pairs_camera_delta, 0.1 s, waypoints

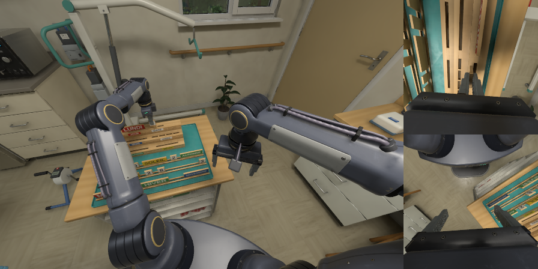R 103 108 460, 0 69 72, -96 -20 19, 110. L -290 -73 809, 0 69 72, -25 -70 67, 7. Base. Camera 1432, 0 -69 -72

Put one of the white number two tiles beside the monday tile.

R: position x=+0 y=+0 z=+0 | L: position x=-6 y=-8 z=+5 rotation rx=+0.3 ry=-0.1 rz=+0.0 grip=-7 | base forward=+0 left=+0 turn_left=-0.1
